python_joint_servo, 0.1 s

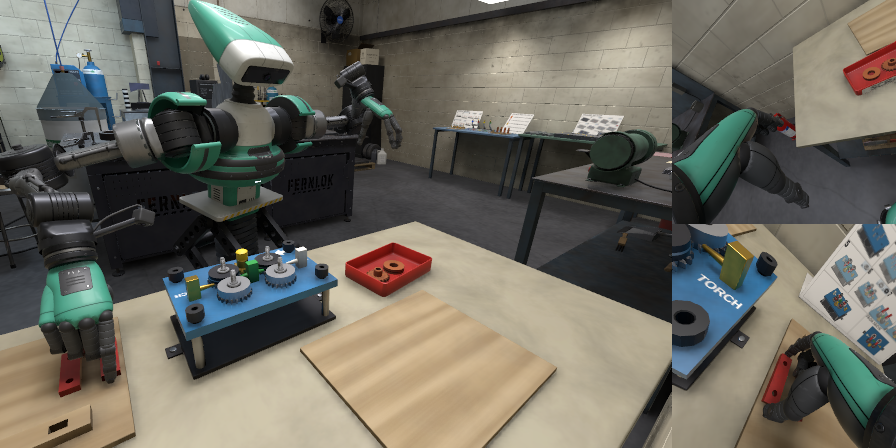R joints 120 126 -113 117 65 -55 18, 342 -563 22, 0 0 -100, 93 -37 0, 52, tips 15 2 125, 15 95 126, 6 44 74, -10 40 66, -21 39 60. L joints 91 78 -45 139 85 -97 57, 379 228 252, 1 0 -100, -100 0 -1, 96, tips 15 12 123, 21 -106 124, 4 -106 125, -13 -107 122, -28 -104 102. Torso joints 228. Base. Camera 822 -707 383, -49 79 -36, 84 54 3
right.servo_j([2.094, 2.199, -1.978, 2.044, 1.138, -0.965, 0.322])
right.gripper.move(0.052)
right.move_thumb(0.015, 0.002, 0.125)
right.move_index(0.015, 0.095, 0.126)
right.move_middle(0.006, 0.044, 0.074)
right.move_ring(-0.010, 0.040, 0.066)
right.move_little(-0.021, 0.039, 0.060)
left.servo_j([1.591, 1.355, -0.793, 2.424, 1.481, -1.693, 1.001])
left.gripper.move(0.096)
left.move_thumb(0.015, 0.012, 0.123)
left.move_index(0.021, -0.106, 0.124)
left.move_middle(0.004, -0.106, 0.125)
left.move_ring(-0.013, -0.107, 0.122)
left.move_little(-0.028, -0.104, 0.102)
torso.move(0.228)
base.move(0.000, 0.000, 0.000)

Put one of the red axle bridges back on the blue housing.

right.gripper.move(0.037)
right.move_thumb(0.015, 0.010, 0.125)
right.move_index(0.016, 0.087, 0.127)
right.move_middle(0.006, 0.044, 0.073)
right.move_ring(-0.010, 0.040, 0.064)
right.move_little(-0.021, 0.039, 0.058)
